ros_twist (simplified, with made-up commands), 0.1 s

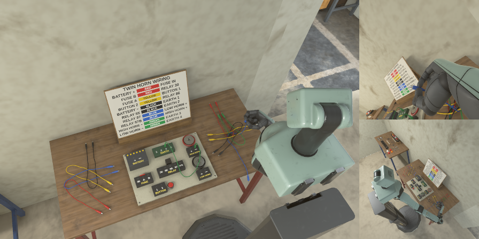R 509 -231 225, 9 99 -11, 100 -9 3, 0, tips 23 42 129, 25 65 132, 9 54 75, -14 52 67. Base. Camera -202 447 1574, 52 -21 -83, -34 -94 3

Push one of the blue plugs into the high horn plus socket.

twist: {linear: {x: 0.035, y: 0.007, z: 0.167}, angular: {x: 0.68, y: -0.12, z: -0.15}}
gripper: {position: 0.000}
thumb: {thumb_x: 0.000, thumb_y: 0.000, thumb_z: 0.000}
index: {index_x: 0.000, index_y: 0.000, index_z: 0.000}
middle: {middle_x: 0.000, middle_y: 0.000, middle_z: 0.000}
ring: {ring_x: 0.000, ring_y: 0.000, ring_z: 0.000}
cmd_vel: {linear: {x: 0.000, y: 0.000}, angular: {z: 0.00}}
